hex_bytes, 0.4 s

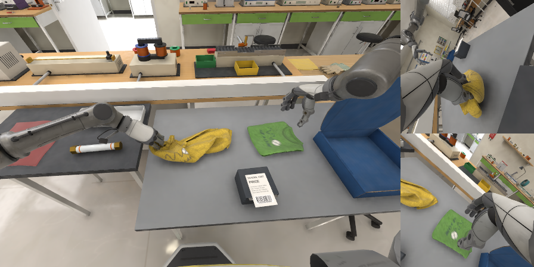R 328 379 418, 0 100 0, -19 0 98, 68, tips 12 9 134, 25 93 135, 6 93 135, -11 94 131. L -183 546 410, 31 91 29, -88 16 45, 0, tips 17 -39 135, 26 -53 136, 5 -55 137, -11 -51 131. Base. Head -3 49. Camera 623, 0 75 66, 100 0 0

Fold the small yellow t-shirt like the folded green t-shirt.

80080080080080080056280080080080080080080080080080080080083C83A8217FD8087F4FFF800800800800800800800800800800800800800800800800800
